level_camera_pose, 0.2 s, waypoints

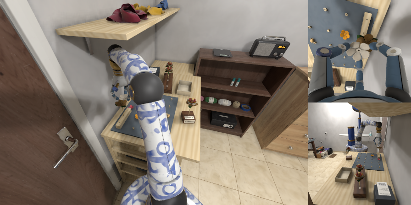R -179 445 583, -3 100 3, -82 -4 57, 55, tips 0 -35 146, 31 18 146, -31 18 146. Base. Camera 1504, 0 65 76, 100 0 0
R455611396497600503418496557055t500500500i500500500m500500500 B500500500

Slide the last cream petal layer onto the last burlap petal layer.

R451611404497600503418496557052t500502500i499499500m501499500
